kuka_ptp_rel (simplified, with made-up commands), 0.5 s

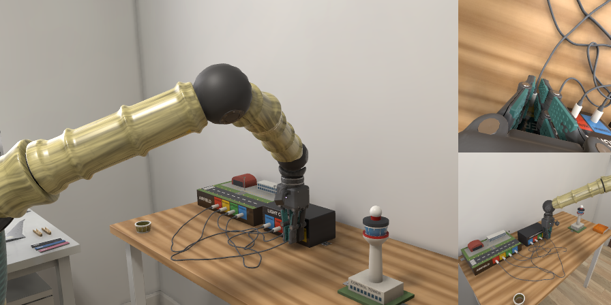R joints 122 45 32 85 -60 -61 33, 820 -450 40, -1 1 -100, 21 98 1, 10. Torso joints 561. Camera -356 -1248 594, 74 64 -21, 65 -76 -5

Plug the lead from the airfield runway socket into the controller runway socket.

PTP_REL {A1 0.36, A2 0.04, A3 -0.38, A4 0.38, A5 0.46, A6 -0.16, A7 -0.12}
GRIP(0.0)
